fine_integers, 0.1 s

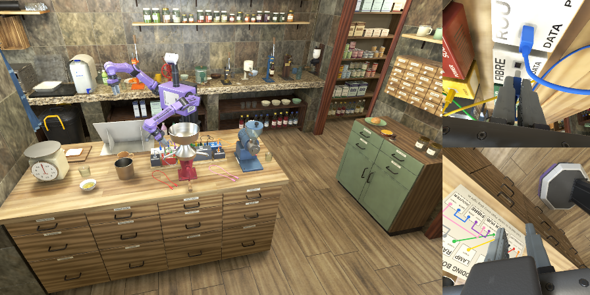R 546 -214 384, -1 6 -100, -98 -20 0, 27. L 581 368 104, -40 37 -84, -68 -73 0, 11. Base. Camera 1736 1658 1128, -70 -47 -53, -57 82 1
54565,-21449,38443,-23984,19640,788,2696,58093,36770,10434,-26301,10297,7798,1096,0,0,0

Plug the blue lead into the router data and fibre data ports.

54566,-21446,38442,-23985,19640,788,2696,58066,36872,10215,-26300,10299,7813,0,0,-1,-5
